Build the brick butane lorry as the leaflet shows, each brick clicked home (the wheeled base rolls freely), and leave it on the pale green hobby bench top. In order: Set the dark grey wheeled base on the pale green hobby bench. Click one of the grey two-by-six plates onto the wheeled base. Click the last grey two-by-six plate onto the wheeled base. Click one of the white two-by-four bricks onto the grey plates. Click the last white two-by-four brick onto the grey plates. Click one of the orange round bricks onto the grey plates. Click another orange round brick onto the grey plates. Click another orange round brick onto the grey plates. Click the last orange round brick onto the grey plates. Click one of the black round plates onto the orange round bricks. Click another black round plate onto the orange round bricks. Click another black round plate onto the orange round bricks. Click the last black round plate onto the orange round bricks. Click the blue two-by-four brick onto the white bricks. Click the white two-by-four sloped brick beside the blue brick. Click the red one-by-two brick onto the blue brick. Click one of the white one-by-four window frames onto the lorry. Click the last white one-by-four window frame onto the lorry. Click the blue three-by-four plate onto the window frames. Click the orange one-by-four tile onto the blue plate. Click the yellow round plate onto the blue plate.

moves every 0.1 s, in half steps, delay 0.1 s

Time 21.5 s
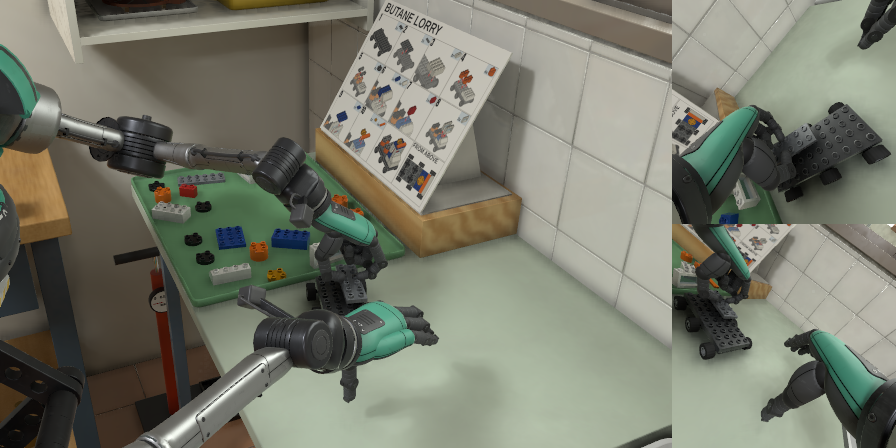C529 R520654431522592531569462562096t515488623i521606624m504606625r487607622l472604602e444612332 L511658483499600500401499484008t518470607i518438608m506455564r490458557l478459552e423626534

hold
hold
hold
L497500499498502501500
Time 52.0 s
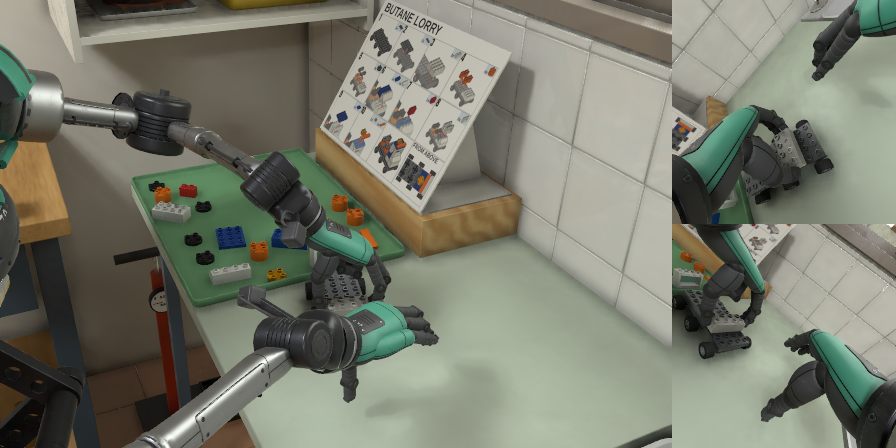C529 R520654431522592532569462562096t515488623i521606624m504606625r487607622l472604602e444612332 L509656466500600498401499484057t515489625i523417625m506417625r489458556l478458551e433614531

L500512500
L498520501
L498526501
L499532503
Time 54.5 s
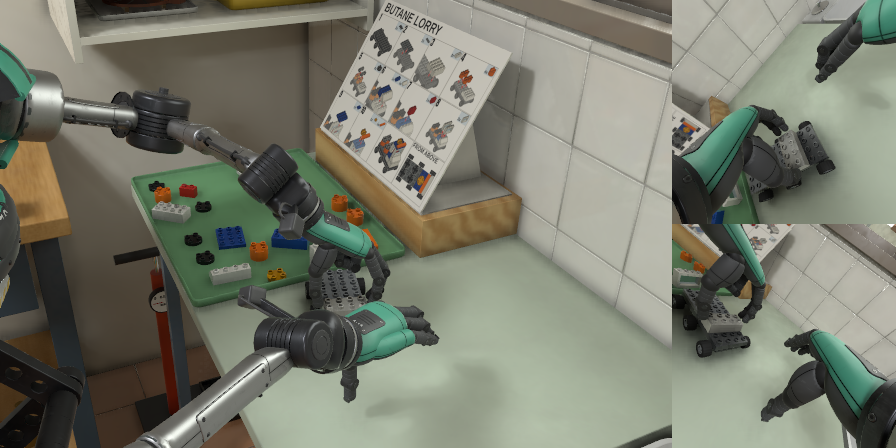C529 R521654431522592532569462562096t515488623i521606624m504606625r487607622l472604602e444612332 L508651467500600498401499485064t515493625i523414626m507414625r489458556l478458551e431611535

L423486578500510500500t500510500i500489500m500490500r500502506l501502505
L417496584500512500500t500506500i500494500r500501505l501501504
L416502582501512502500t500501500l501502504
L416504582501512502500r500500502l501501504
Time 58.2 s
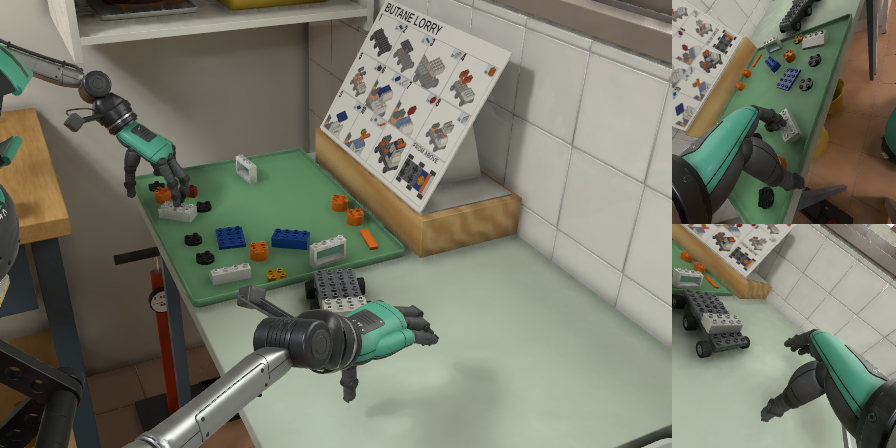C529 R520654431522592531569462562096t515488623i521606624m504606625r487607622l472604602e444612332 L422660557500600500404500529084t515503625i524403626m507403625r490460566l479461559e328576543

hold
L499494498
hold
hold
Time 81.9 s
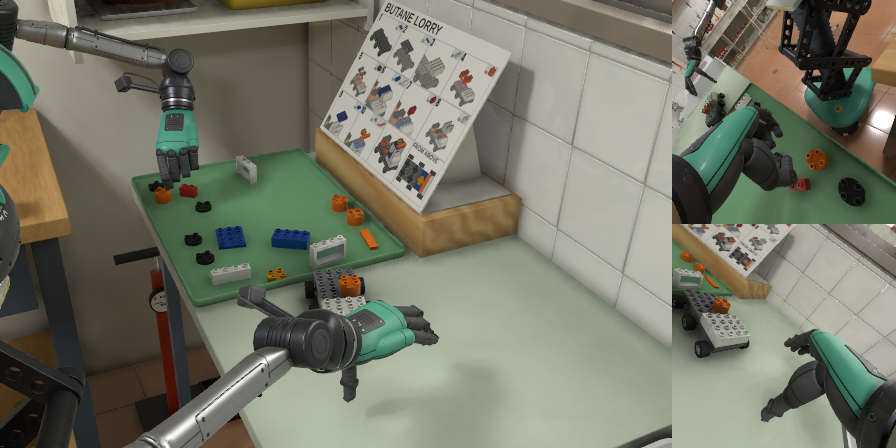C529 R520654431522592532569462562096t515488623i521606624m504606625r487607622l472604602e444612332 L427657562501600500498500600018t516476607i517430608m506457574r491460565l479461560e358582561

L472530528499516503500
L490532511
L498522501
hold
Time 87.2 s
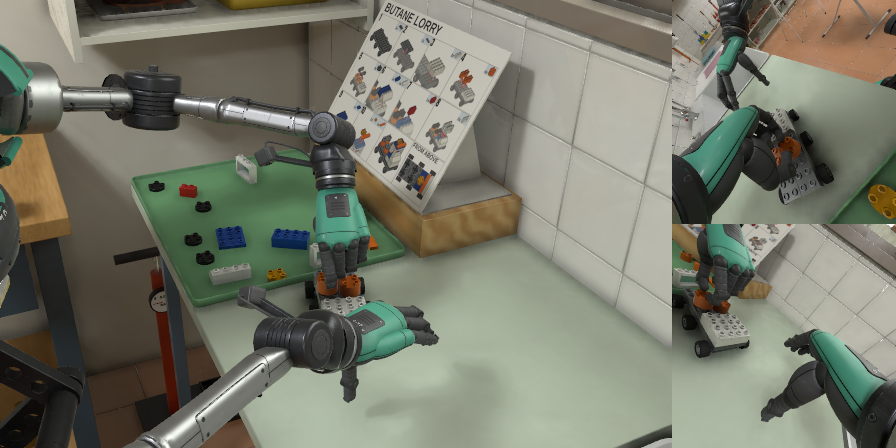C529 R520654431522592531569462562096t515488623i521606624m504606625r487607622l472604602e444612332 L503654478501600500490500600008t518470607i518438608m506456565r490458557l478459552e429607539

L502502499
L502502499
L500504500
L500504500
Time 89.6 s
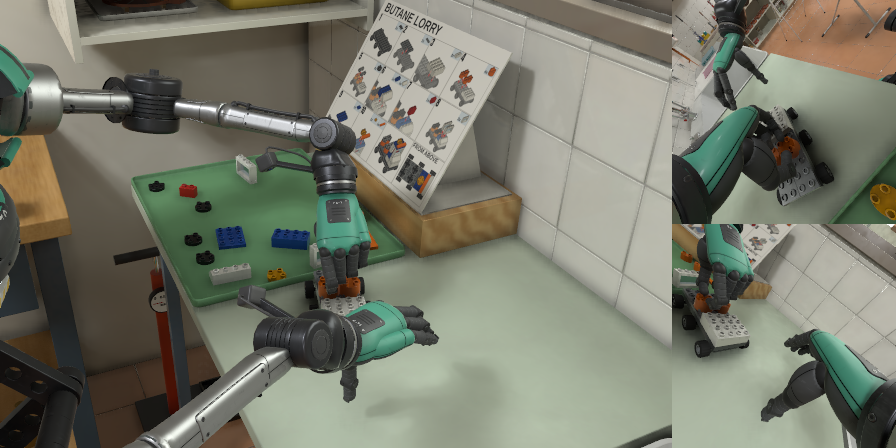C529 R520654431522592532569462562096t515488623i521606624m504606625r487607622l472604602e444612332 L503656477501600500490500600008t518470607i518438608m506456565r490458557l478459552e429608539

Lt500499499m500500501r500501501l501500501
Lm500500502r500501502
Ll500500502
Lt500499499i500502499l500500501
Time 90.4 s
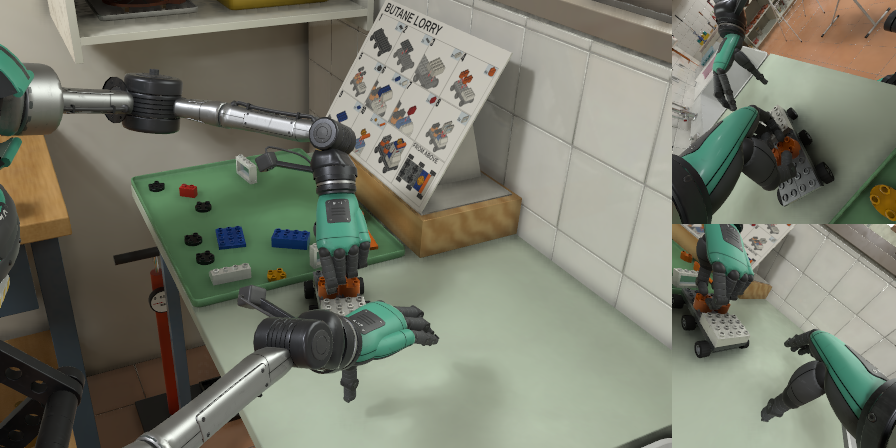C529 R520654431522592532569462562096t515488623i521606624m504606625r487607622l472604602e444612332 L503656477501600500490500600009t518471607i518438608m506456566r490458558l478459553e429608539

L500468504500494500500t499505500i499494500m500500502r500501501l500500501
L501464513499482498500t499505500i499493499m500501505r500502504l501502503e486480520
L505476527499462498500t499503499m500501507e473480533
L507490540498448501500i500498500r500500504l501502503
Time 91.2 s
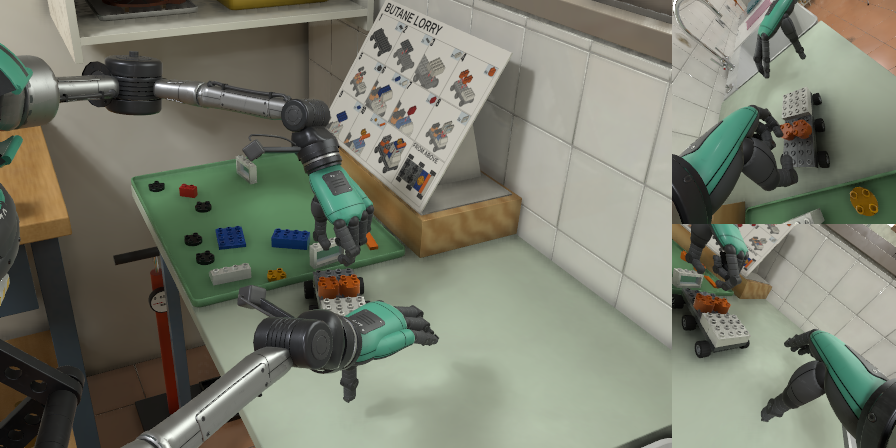C529 R520654431522592532569462562096t515488623i521606624m504606625r487607622l472604602e444612332 L505651490501600500437501578018t517476606i517430608m506457574r490459564l479461558e418603550

L506504545500438500500r500500502
L506504545500438500500
L507504547500438500500e480488514
L508504544500438500500e486488511
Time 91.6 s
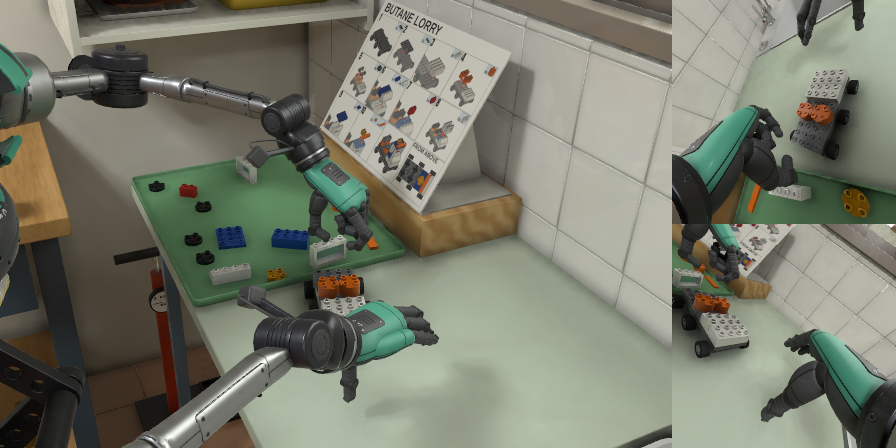C529 R520654431522592532569462562096t515488623i521606624m504606625r487607622l472604602e444612332 L507652500500600500410500543018t517476606i517430608m506457574r490459566l479461559e413601554

L508502544500438500500
L508504544500436500500
L508504544500436500500
L508504544500438500500
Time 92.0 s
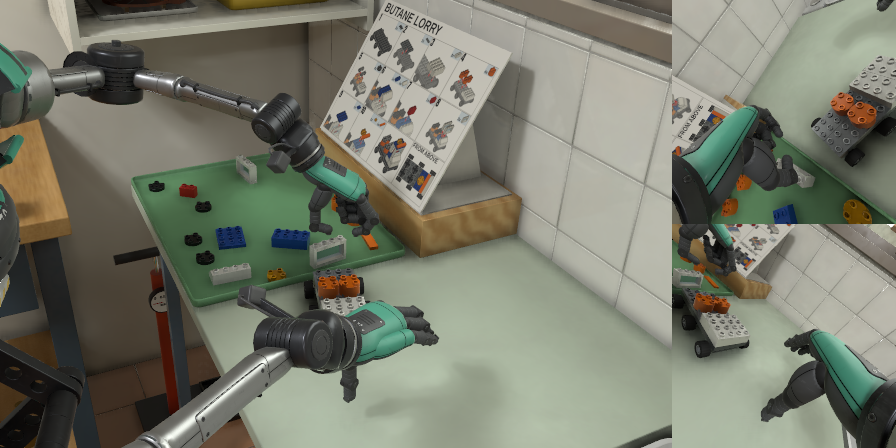C529 R520654431522592532569462562096t515488623i521606624m504606625r487607622l472604602e444612332 L508653509500600500400500499018t517476606i517430608m506457574r490459566l479461559e412601554

L508504544500438500500
L507504547500438500500
L507504547500436500500e521500488
L508506544502438499500
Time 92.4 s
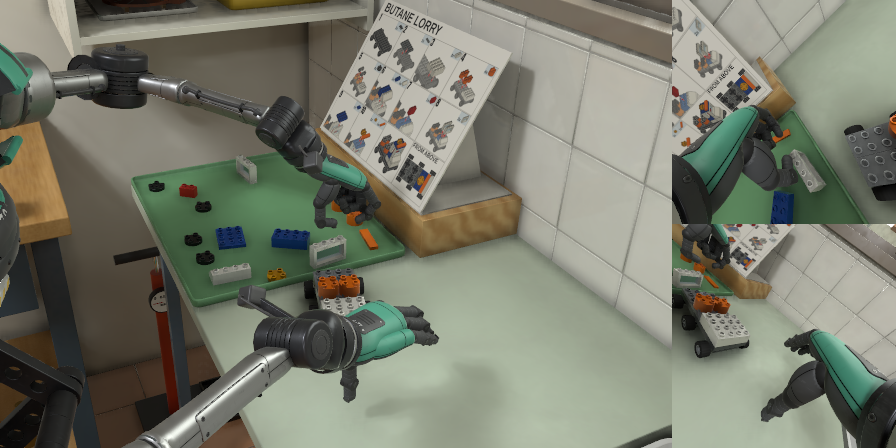C529 R520654431522592531569462562096t515488623i521606624m504606625r487607622l472604602e444612332 L510654519500600500411500455018t517476606i517430608m506457574r490459566l479461559e414602552

L508504544502438499500
L508504544500438500500
L507504547500438500500
L507506547501438502500
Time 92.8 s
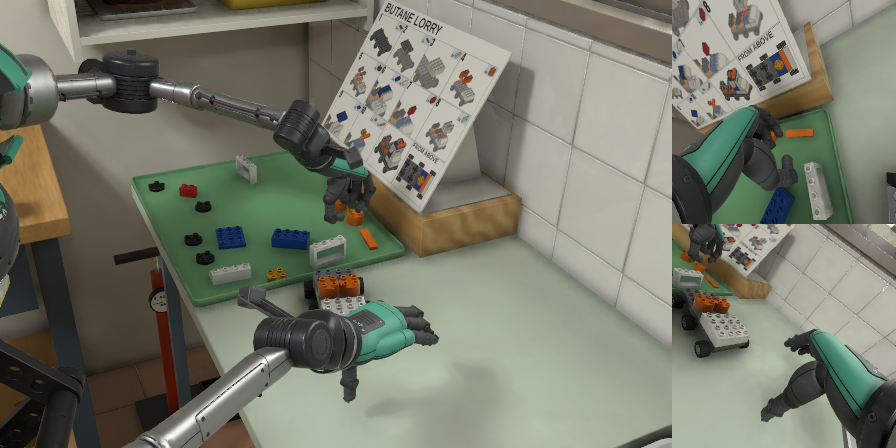C529 R520654431522592531569462562096t515488623i521606624m504606625r487607622l472604602e444612332 L512655529500600500439500420018t517476606i517430608m506457574r490459566l479461559e420603548

L506506545501438502500e536502471
L508504544500438500500e537500469
L508504544502438499500e538500466
L508504544502438499500
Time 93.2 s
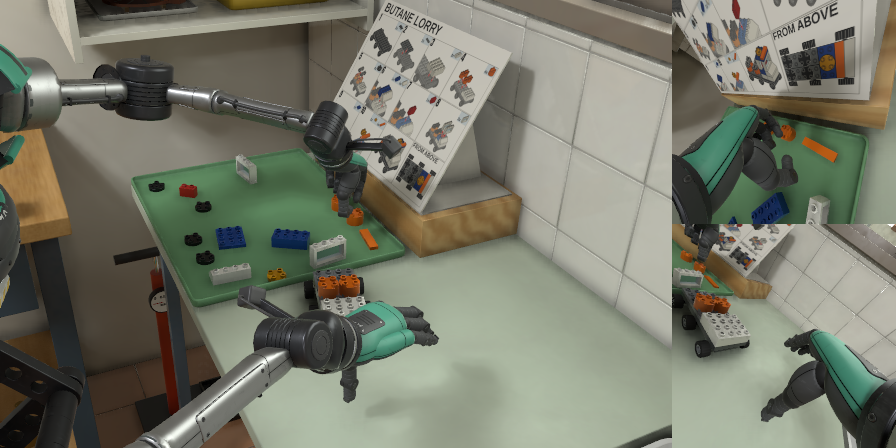C529 R520654431522592532569462562096t515488623i521606624m504606625r487607622l472604602e444612332 L513656538500600500481500402018t517476606i517430608m506457574r490459566l479461559e427604542

L506508545500440500500
L506510541500446500500
L505520532502456499500
L502526520502472499500
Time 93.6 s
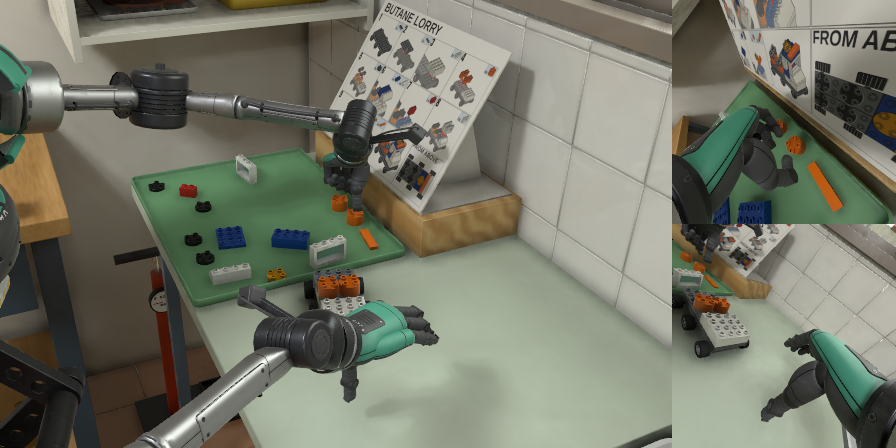C529 R520654431522592531569462562096t515488623i521606624m504606625r487607622l472604602e444612332 L514658546500600499516499401018t517476606i517430608m506457574r490459566l479461559e433605536

L501530509500488500500
L499524503
hold
hold
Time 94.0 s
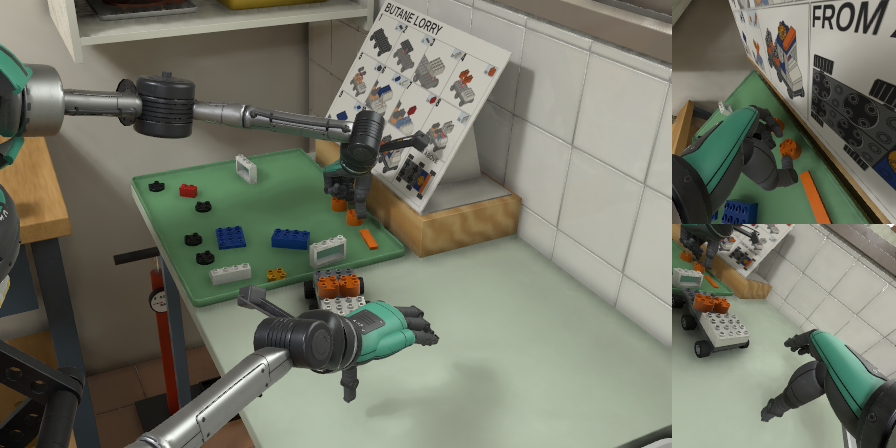C529 R520654431522592531569462562096t515488623i521606624m504606625r487607622l472604602e444612332 L515663548500600499525499403018t517476606i517430608m506457574r490459566l479461559e436607531

hold
L500506500500498500500t500495500i500505500
L500512500
Li500505500
Li501505500
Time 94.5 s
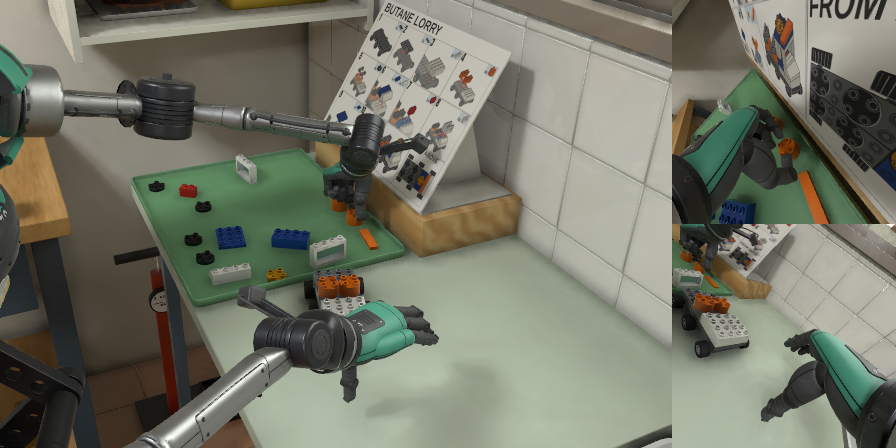C529 R520654431522592532569462562096t515488623i521606624m504606625r487607622l472604602e444612332 L515665548500600500526500403012t517472606i517434608m506457574r490459566l479461559e436607530

Lt501499500i501505500
L500500500t501498500i501505500
Lt500497500i500505500
Lt500500499i500501499
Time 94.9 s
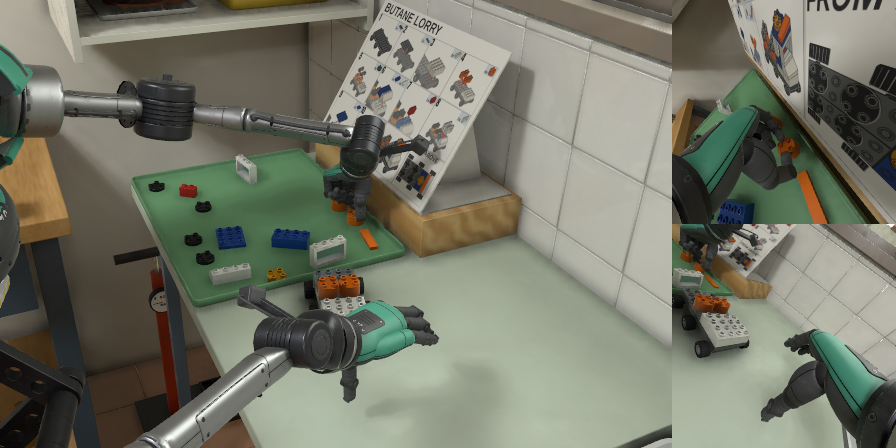C529 R520654431522592532569462562096t515488623i521606624m504606625r487607622l472604602e444612332 L515665548500600500526500403009t518471606i518439608m506457574r490459566l479461559e436607530

Lt500497498i500503498m500500498r500500498l500499499
Lm500500497r500500497l501500497
Lt500499499i500502499m500500497
Lm500500497r500500497l501500497
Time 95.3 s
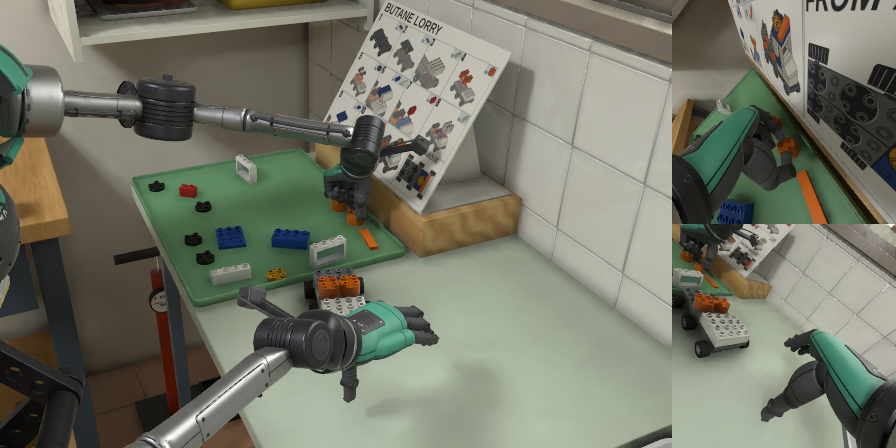C529 R520654431522592532569462562096t515488623i521606624m504606625r487607622l472604602e444612332 L515665548500600500526500403008t518470606i518438608m506457571r490459563l479461557e437607530

Lm500500497
Lr499499498l500499499
hold
hold
L499480498500502500500
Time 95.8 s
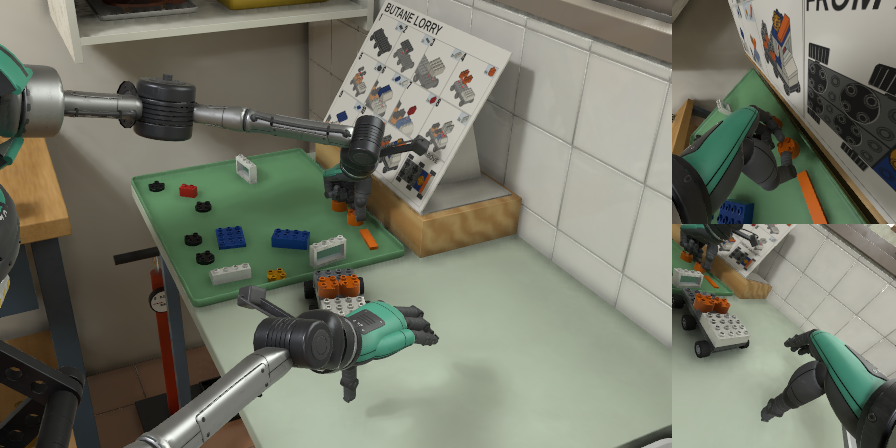C529 R520654431522592532569462562096t515488623i521606624m504606625r487607622l472604602e444612332 L515665548500600500526500403008t518471606i518439608m506457568r490459561l479460555e436607530

L499462491500508500500
L498454473500524500500
L495460452500542500500e474484539
L492470440500554500500
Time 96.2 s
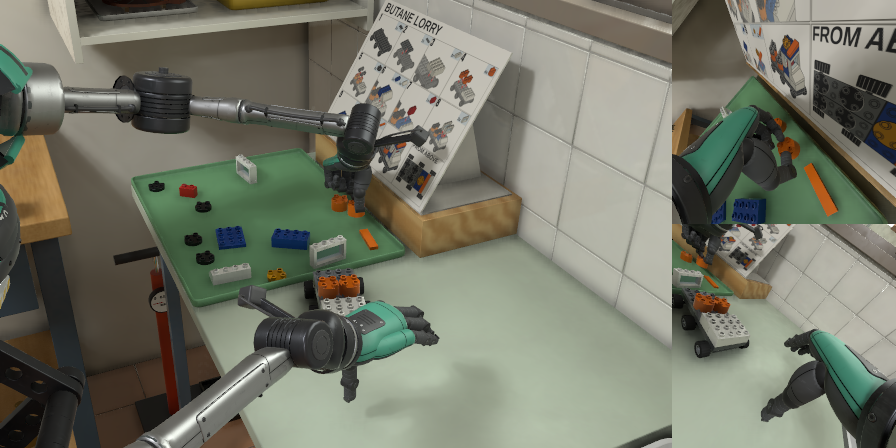C529 R521654431522592532569462562096t515488623i521606624m504606625r487607622l472604602e444612332 L515658544500600500514500401008t518471606i518439608m506457568r490459561l479460555e435606533

L491478433500558500500
L491486431498560501500
L494486431498560501500
L492488432498560501500
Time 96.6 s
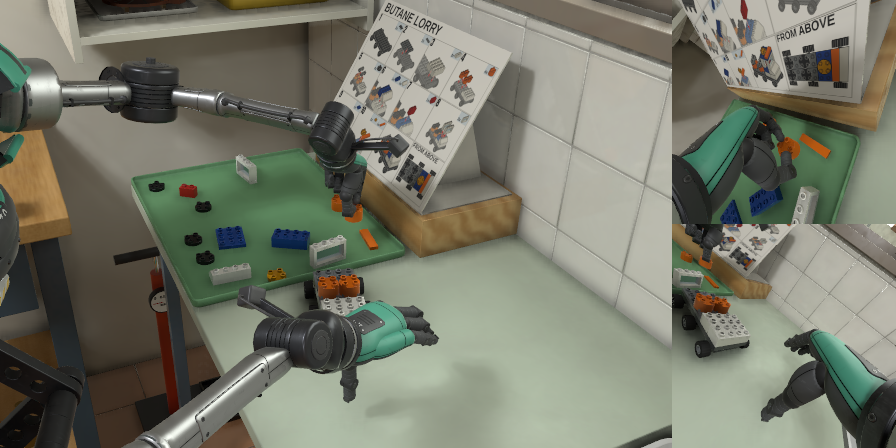C529 R520654431522592532569462562096t515488623i521606624m504606625r487607622l472604602e444612332 L513654530500600500472500404008t518471606i518439608m506457568r490459561l479460555e428604541

L492488432498560501500e480490521
L492486432498560501500
L492484432498560501500
L492486432500560500500
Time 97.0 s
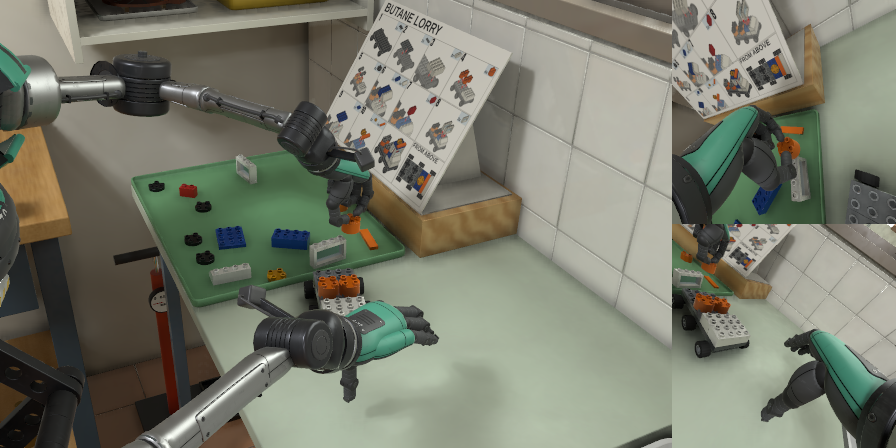C529 R520654431522592532569462562096t515488623i521606624m504606625r487607622l472604602e444612332 L511651514499600500430499429008t518471606i518439608m506457568r490459561l479460555e424602546

L492486432500560500500
L492488432497560499500
L493490434498558501500
L494500439498554501500e498496504
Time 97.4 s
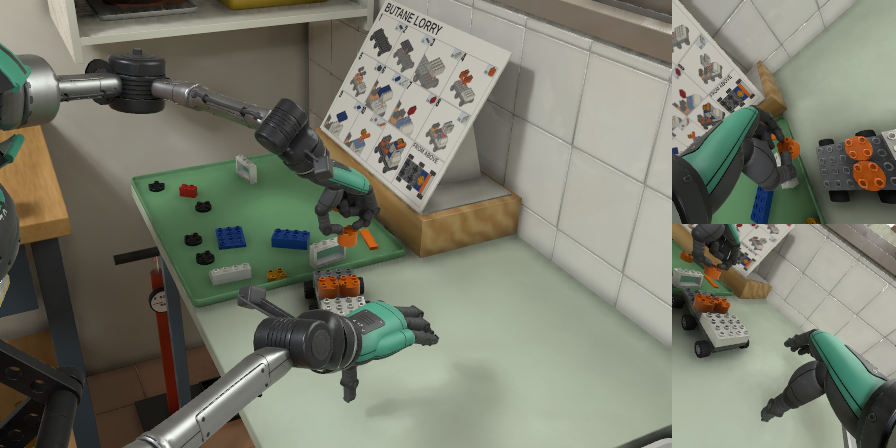C529 R520654431522592532569462562096t515488623i521606624m504606625r487607622l472604602e444612332 L510648502499600500408499460008t518471606i518439608m506457568r490459561l479460555e422602547

L493512446498548501500e498496504
L495524468498530501500
L498532485500514500500
L500526496
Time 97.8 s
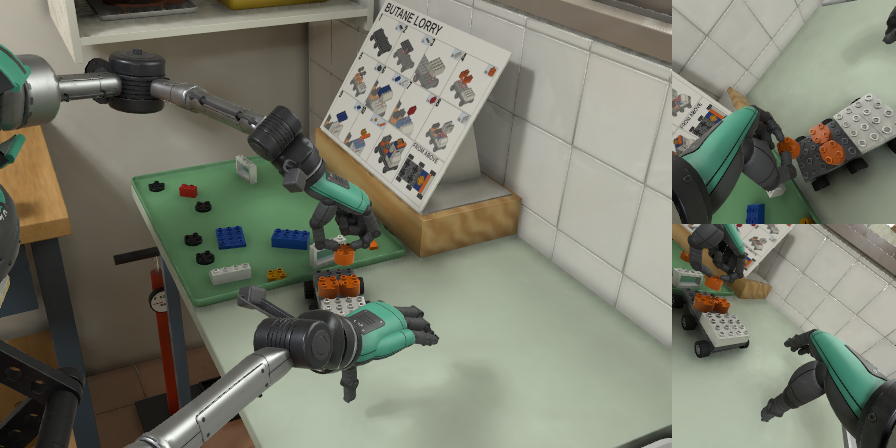C529 R520654431522592532569462562096t515488623i521606624m504606625r487607622l472604602e444612332 L509653492499600500401499488008t518471606i518439608m506457568r490459561l479460555e422603547

L499514498499500498500
L498506501
hold
hold
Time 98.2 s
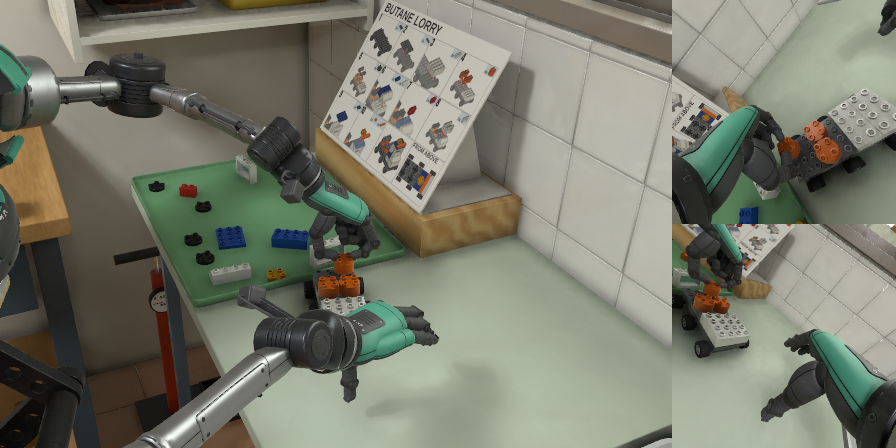C529 R520654431522592531569462562096t515488623i521606624m504606625r487607622l472604602e444612332 L509655492499600500401499488008t518471606i518439608m506457568r490459561l479460555e421604547

hold
L501500497499500498500
L501502495501502497500
hold
L499502498
L500504500
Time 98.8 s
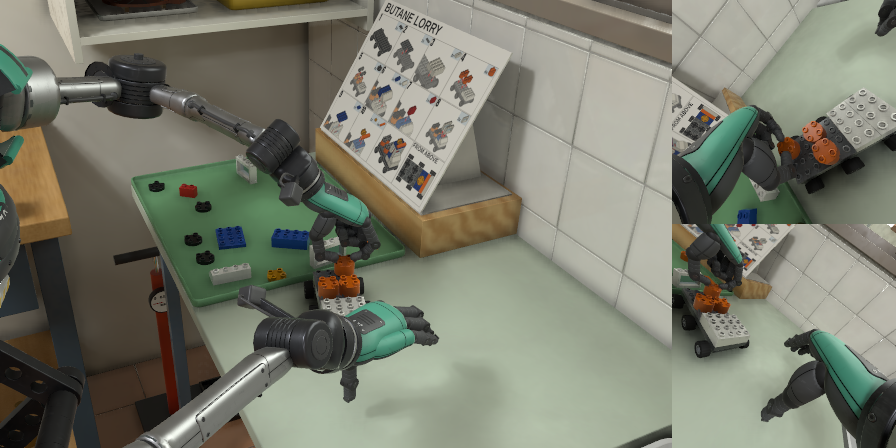C529 R520654431522592532569462562096t515488623i521606624m504606625r487607622l472604602e444612332 L509655491500600500401500489008t518471606i518439608m506457568r490459561l479460555e421604547

L500506500
L500504500
hold
hold
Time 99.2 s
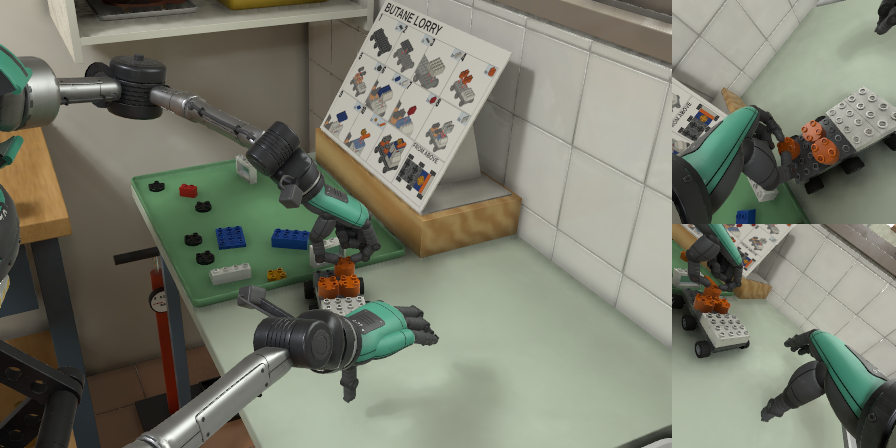C529 R520654431522592532569462562096t515488623i521606624m504606625r487607622l472604602e444612332 L509656491501600500401501489008t518471606i518439608m506457568r490459561l479460555e421604547

L498510501
L498516501t499499500i501504498r500500499
L498522501m500500499l500499499
L498524501t499498500m500499498r500500498
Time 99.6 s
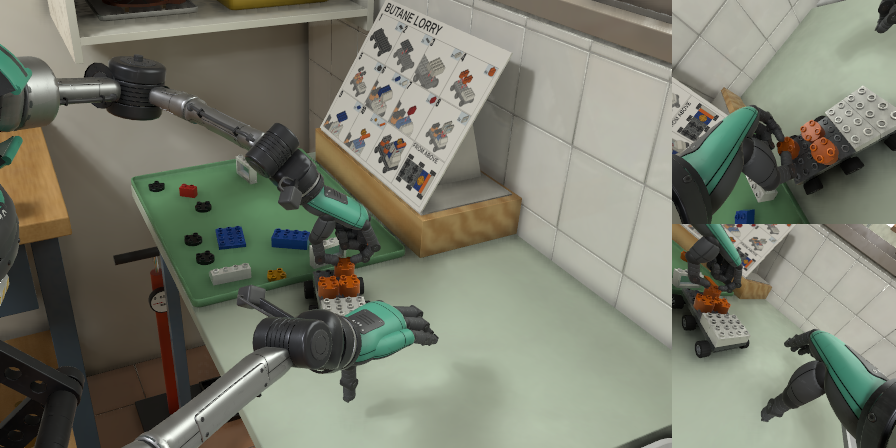C529 R520654431522592532569462562096t515488623i521606624m504606625r487607622l472604602e444612332 L509657491501600500401501489008t518471606i518439607m506456568r490459561l479460555e421605547

L501520502500500504500r500499498l500499498
L499520503500500507500i501505499m500499498r500499498
L499520503498500508500m500500498r500499498
L501520502499500510500
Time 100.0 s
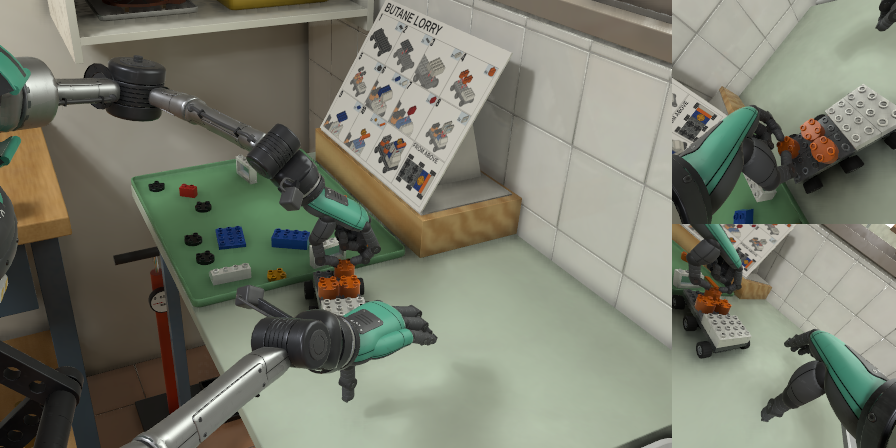C529 R520654431522592532569462562096t515488623i521606624m504606625r487607622l472604602e444612332 L509657491499600499401499489009t518470606i518438607m506455566r490458558l478459553e422605547

hold
L499520503
L499514503502500499500
L499508503501500497500
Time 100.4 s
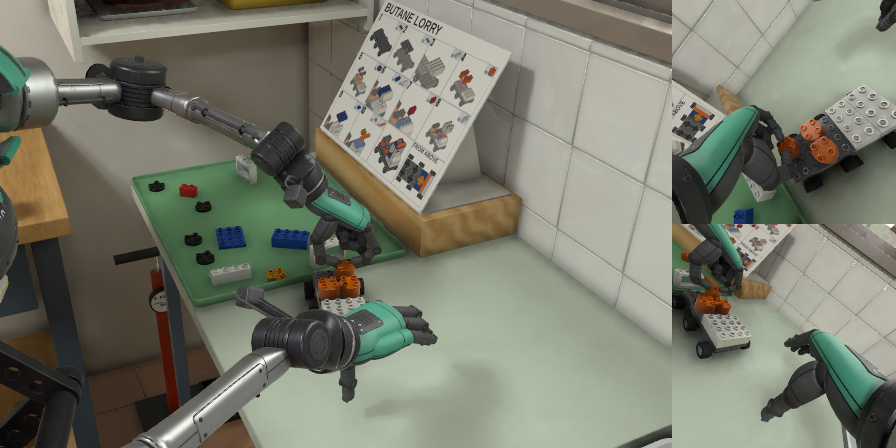C529 R520654431522592532569462562096t515488623i521606624m504606625r487607622l472604602e444612332 L509657491498600499401498489008t518470606i518438607m506456565r490458558l478459553e422605546

L499504503502500496500
L499500503502500496500
L498500501501500497500
Lt498498498l500500499
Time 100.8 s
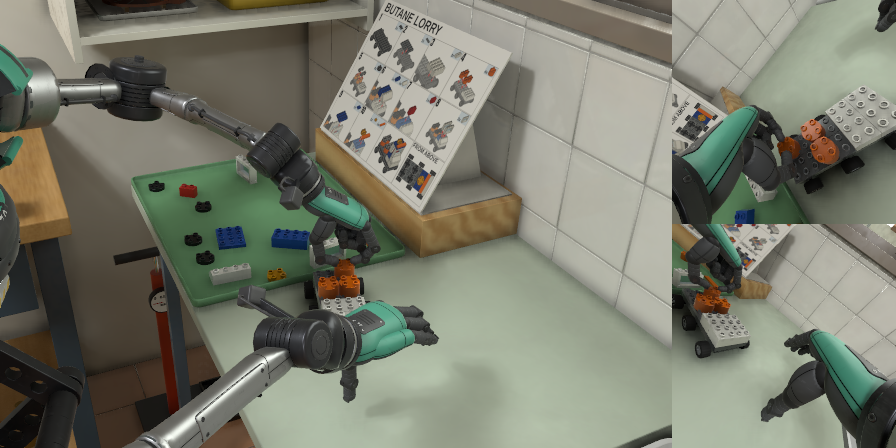C529 R520654431522592532569462562096t515488623i521606624m504606625r487607622l472604602e444612332 L509657491500600500401500489008t518470607i518439608m506456565r490458558l478459553e421605547

hold
Lt498499499i500503499m500500501r500500501l501500500
Ll501500501
hold
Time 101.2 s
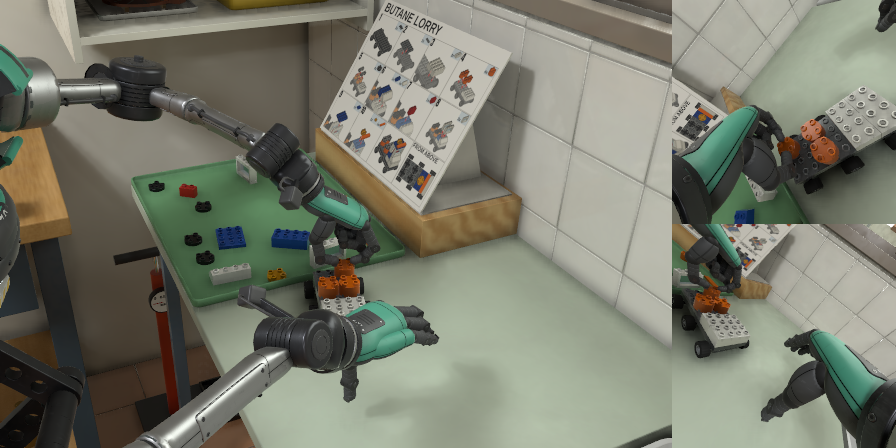C529 R520654431522592532569462562096t515488623i521606624m504606625r487607622l472604602e444612332 L509657491501600500401501489008t518470607i518439608m506456565r490458558l478459552e421605547

Lt499498498i501504498
Lt499498499i501503499
L500498500t499499500i500501500
Lt500501500i500499500
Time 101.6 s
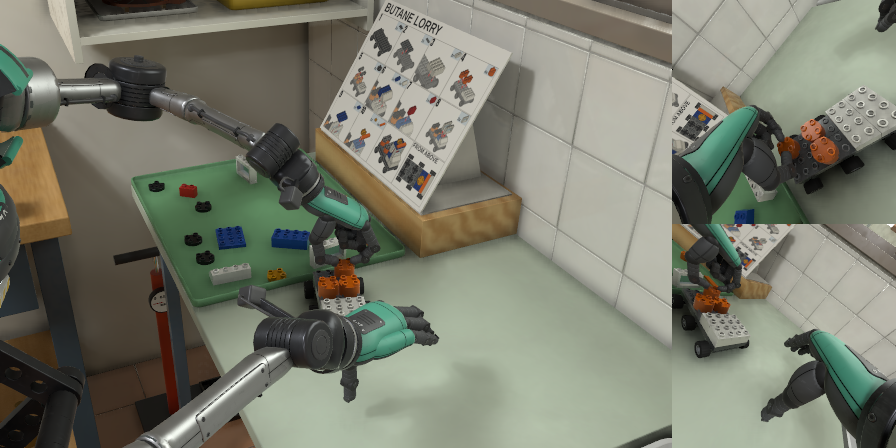C529 R520654431522592532569462562096t515488623i521606624m504606625r487607622l472604602e444612332 L509657491500600500401500489008t518470607i518438608m506456566r490458559l479459553e421605547

L500496500t500502500
L500492500t500503501i500498500
L499478505500498500500t499505500i499494500m500500502r500501501l500501501
L497464518500496500500t499509500i499489500m500501505r500502503l500502503
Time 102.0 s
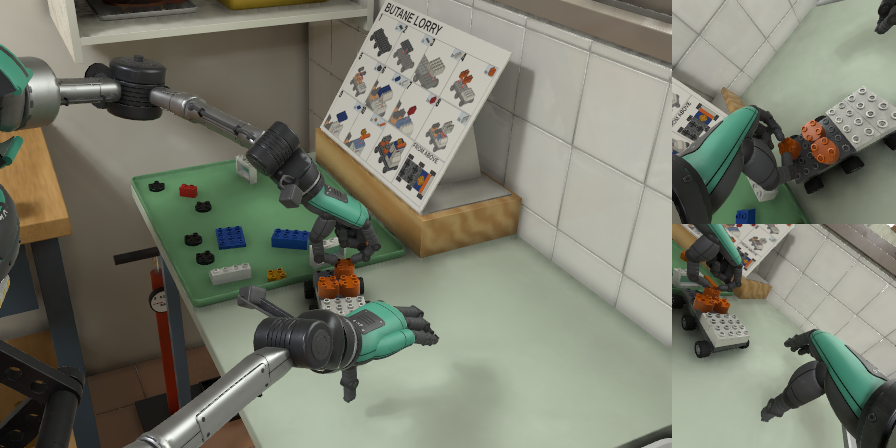C529 R520654431522592532569462562096t515488623i521606624m504606625r487607622l472604602e444612332 L509655492500600500401500489013t517473607i518436608m506456566r490458559l479459553e421604547

L494468548500488500500t498514503i498485501m500500506r500501504
L488482582500480500500t497515510i498483509m500500505r500501505l501502503e462482530
L483496604500474500500t498514515i498483517m500500504r500500504l501501502e451486534
L482498611500474500500t502514513i499486514r500500502e448486533
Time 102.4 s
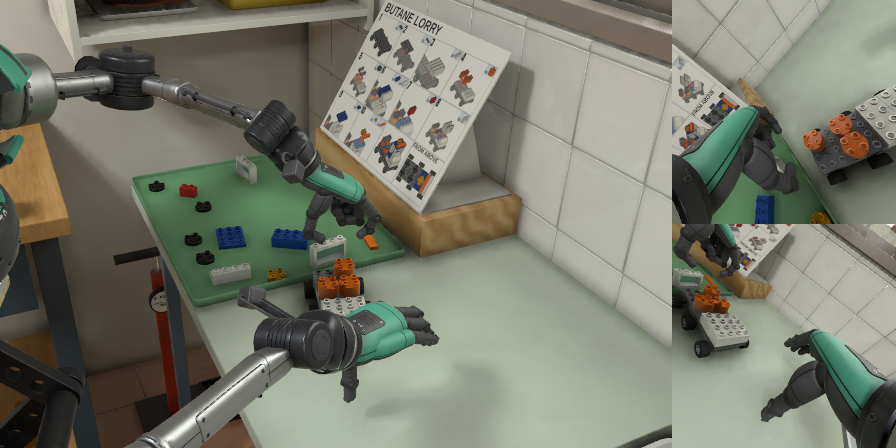C529 R521654431522592532569462562096t515488623i521606624m504606625r487607622l472604602e444612332 L507650503501600500402501479036t515488614i515418614m506456572r490460564l479462557e417602551

L482504611500474500500t501509507r500500502l500500501e450488530
L484502610500472500500t501504502l500500501
L483504608501472502500t500501501i500499501
L482504611501474502500l500499501
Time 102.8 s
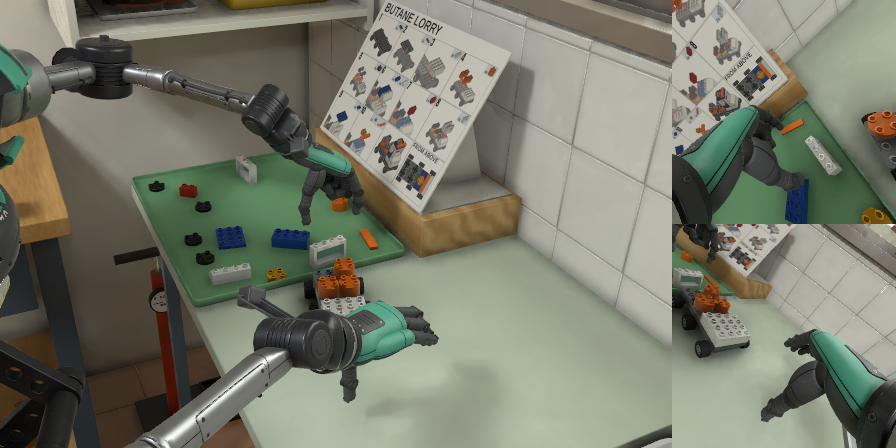C529 R520654431522592532569462562096t515488623i521606624m504606625r487607622l472604602e444612332 L503651529500600500409500458052t516499624i515407625m506456574r490460566l479462558e404599558

L482506611500474500500t499501500
L484510605500474500500l500499501
L486516585501478502500
L490522564503484501500
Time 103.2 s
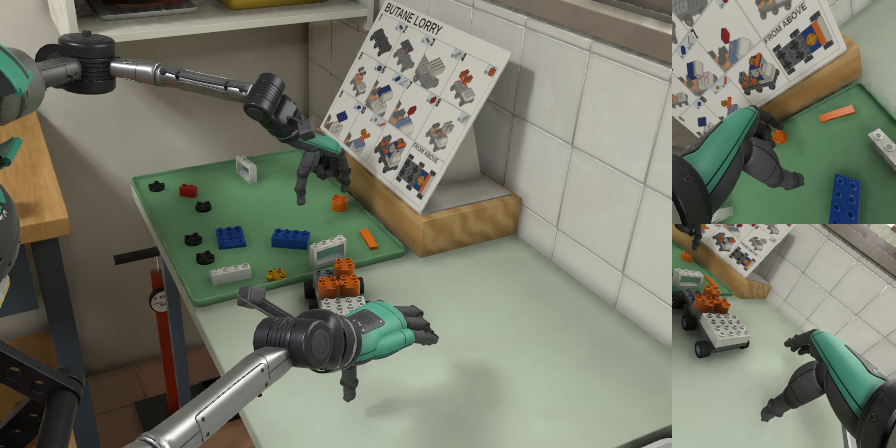C529 R520654431522592532569462562096t515488623i521606624m504606625r487607622l472604602e444612332 L499653550500600499418499442053t515500624i515407626m506456574r490460566l478461559e397598561

L494528534502492499500
L497530511
L500518500
hold
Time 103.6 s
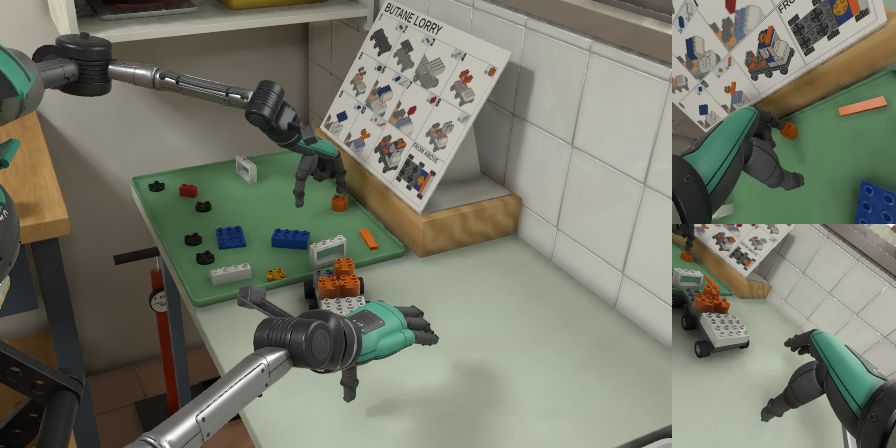C529 R520654431522592531569462562096t515488623i521606624m504606625r487607622l472604602e444612332 L499658555500600500421500439053t515500624i515407626m506456574r490460566l478461559e396599561

hold
hold
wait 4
L499484503500510500500
L498470508500522500500
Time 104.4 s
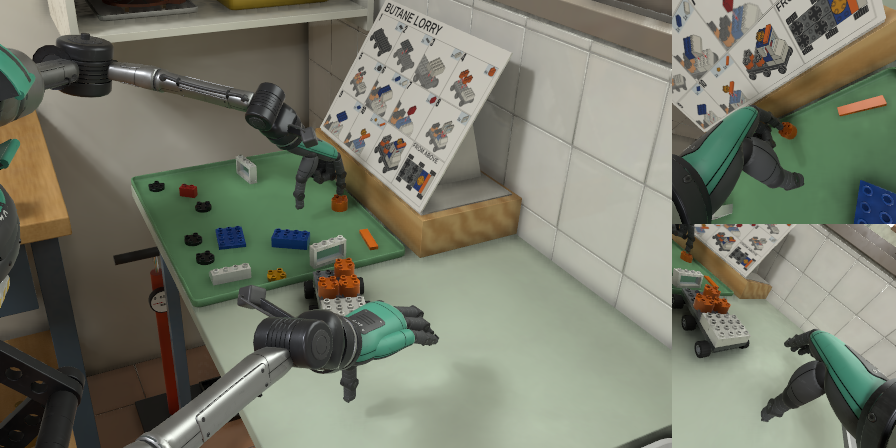C529 R520654431522592532569462562096t515488623i521606624m504606625r487607622l472604602e444612332 L499658555500600500420500440053t515500624i515407626m506456574r490460566l478461559e396599561

L497470514500536500500
L495480519500550500500
L495488524500558500500
L495494524500560500500
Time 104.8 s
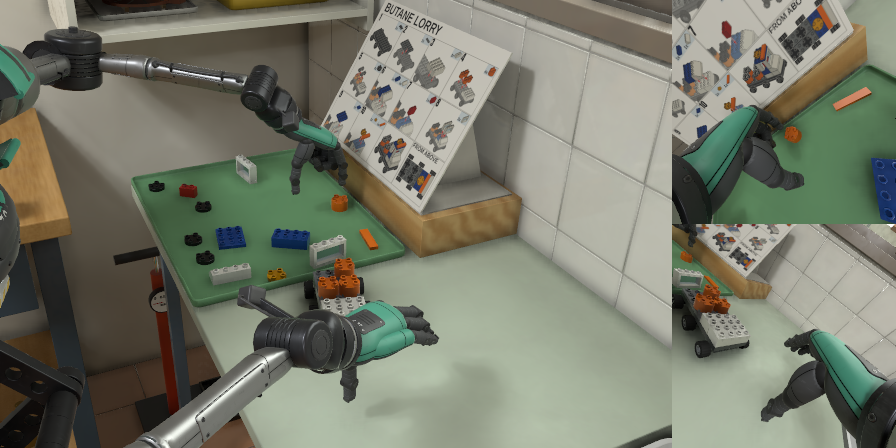C529 R520654431522592532569462562096t515488623i521606624m504606625r487607622l472604602e444612332 L498653558500600500404500471054t515500624i515407626m506456574r490460566l478461559e391597562

L495498524500560500500
L494500522500558500500e500496500
L497508518500548500500e506496499
L498516513500536500500
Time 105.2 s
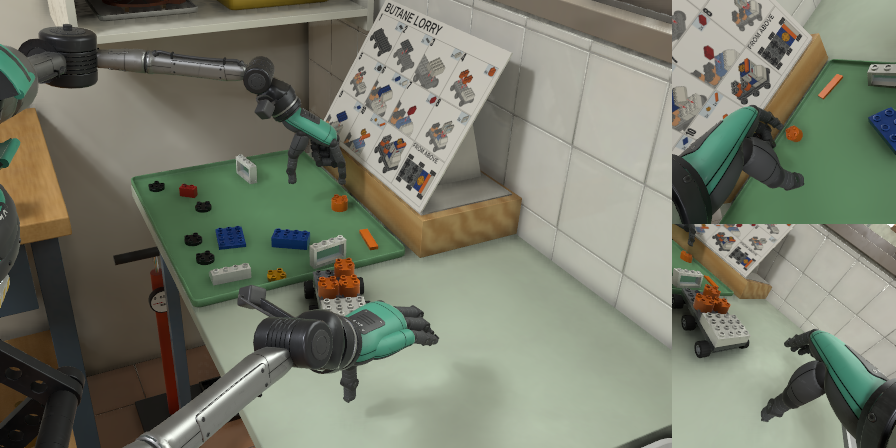C529 R520654431522592532569462562096t515488623i521606624m504606625r487607622l472604602e444612332 L497653563500600500401500510054t515500624i515407626m506456574r490460566l478461559e390596562

L497526507500520500500
L498528501500508500500
L499518498
L499506498
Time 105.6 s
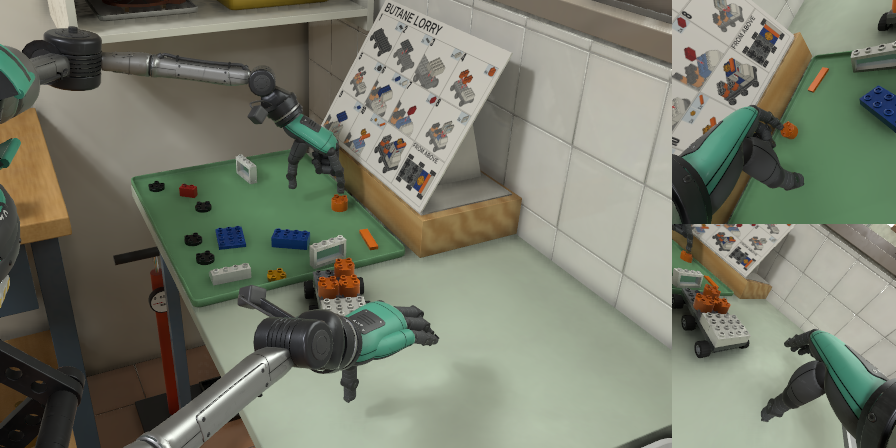C529 R520654431522592531569462562096t515488623i521606624m504606625r487607622l472604602e444612332 L497658563500600500402500519054t515500624i515407626m506456574r490460566l478461559e391597562

hold
L498500501
hold
L499504498
L499510494
L498510497
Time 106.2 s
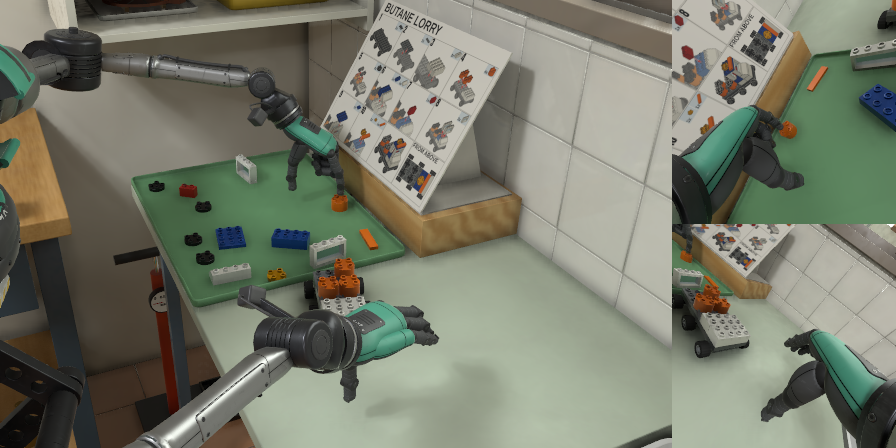C529 R520654431522592531569462562096t515488623i521606624m504606625r487607622l472604602e444612332 L497659563500600500402500519054t515500624i515407626m506456574r490460566l478461559e391598562

L496508498
L489506497
L481504492
L478498490
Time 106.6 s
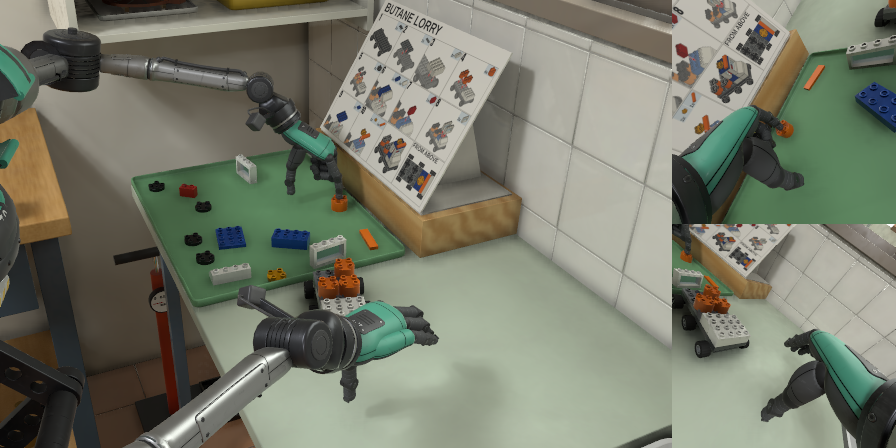C529 R520654431522592532569462562096t515488623i521606624m504606625r487607622l472604602e444612332 L495660562500600500402500519054t515500624i515406626m506456574r490460566l478461559e389597562

L476500491
L476500491
L477498493
L485490495
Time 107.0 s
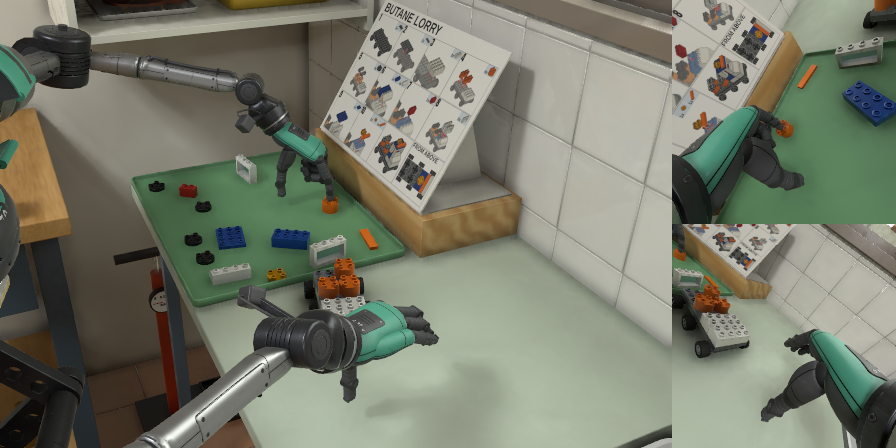C529 R520654431522592532569462562096t515488623i521606624m504606625r487607622l472604602e444612332 L491660560500600500402500519054t515500624i515406626m506456574r490460566l478461559e385596563

L495484499
L500486500
hold
L500498500
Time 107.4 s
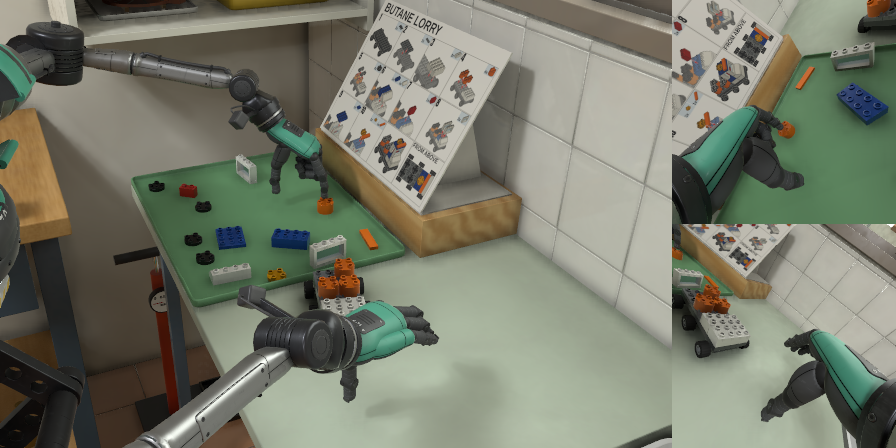C529 R520654431522592532569462562096t515488623i521606624m504606625r487607622l472604602e444612332 L489658560500600500402500519054t515500624i515406626m506456574r490460566l478461559e384595563

hold
L502498499t500497500
L506494499t500494497i500506495
L512488497t500490491i500510490
L515484498500502500500t501487483i501511485
